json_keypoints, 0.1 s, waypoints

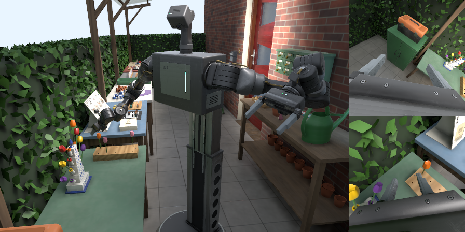R 315 -618 243, 17 -68 -71, -94 -33 8, 51. L 251 523 619, 81 -23 -54, -21 -97 10, 110. Base. Camera 901 811 890, -64 -68 -35, -72 69 -2
{"right": {"points": [294.0, -536.0, 327.7, 348.0, -606.5, 239.6, 281.5, -629.4, 245.5]}, "left": {"points": [153.6, 550.6, 683.1, 237.7, 460.1, 625.0, 264.4, 586.7, 612.1]}, "base": [0.0, 0.0, 0.000]}

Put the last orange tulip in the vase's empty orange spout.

{"right": {"points": [255.9, -600.1, 295.9, 299.1, -674.9, 205.5, 229.1, -683.3, 206.4]}, "left": {"points": [153.6, 551.0, 682.8, 237.7, 460.6, 624.7, 264.4, 587.2, 611.9]}}
